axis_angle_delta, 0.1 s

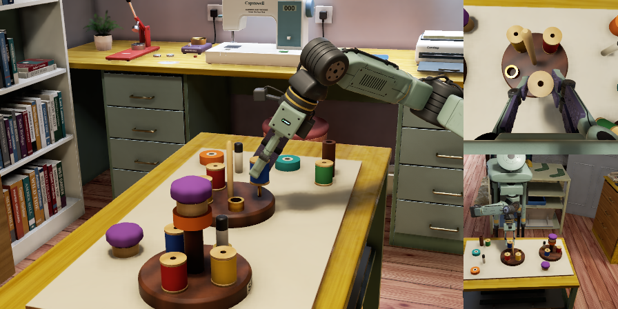R 749 -87 108, 50 -3 -87, -7 -100 -1, 40. Base. Camera 562 1062 537, 20 -92 -33, -98 -20 -2

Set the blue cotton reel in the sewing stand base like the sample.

position: 0.0 0.0 -0.6; gripper: 3.5
